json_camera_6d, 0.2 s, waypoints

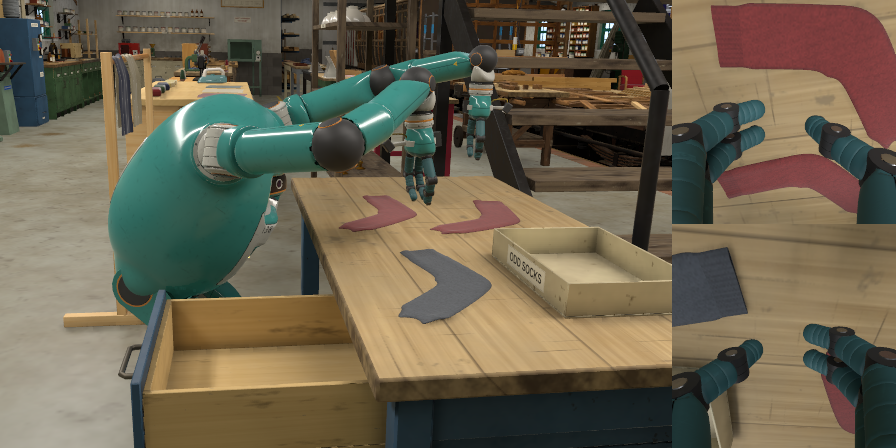R 186 -62 1487, 8 96 27, -27 -24 93, 31, tips 0 -26 145, 12 23 146, -12 23 146. L 363 -185 1798, -2 97 25, -5 24 -97, 31, tips 0 25 145, 12 -23 146, -12 -23 146. Base. Camera 1240, 2 -97 -25
{"right": {"position": [0.186, -0.062, 1.487], "rotation": [-0.959, 0.148, -0.240, -0.270, -0.235, 0.934], "gripper": 0.031, "thumb": [0.000, -0.026, 0.145], "index": [0.012, 0.023, 0.146], "middle": [-0.012, 0.023, 0.146]}, "left": {"position": [0.363, -0.185, 1.798], "rotation": [0.999, 0.033, -0.038, -0.045, 0.245, -0.969], "gripper": 0.031, "thumb": [0.000, 0.025, 0.145], "index": [0.012, -0.023, 0.146], "middle": [-0.012, -0.023, 0.146]}, "base": [0.000, 0.000, 0.000]}

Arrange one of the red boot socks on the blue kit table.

{"right": {"position": [0.217, -0.067, 1.529], "rotation": [-0.934, 0.144, -0.326, -0.352, -0.230, 0.907], "gripper": 0.036, "thumb": [0.000, -0.027, 0.146], "index": [0.012, 0.026, 0.147], "middle": [-0.012, 0.026, 0.147]}, "left": {"position": [0.380, -0.171, 1.817], "rotation": [0.999, 0.021, -0.029, -0.033, 0.248, -0.968], "gripper": 0.036, "thumb": [0.000, 0.027, 0.146], "index": [0.012, -0.026, 0.147], "middle": [-0.012, -0.026, 0.147]}, "base": [0.000, 0.000, 0.000]}
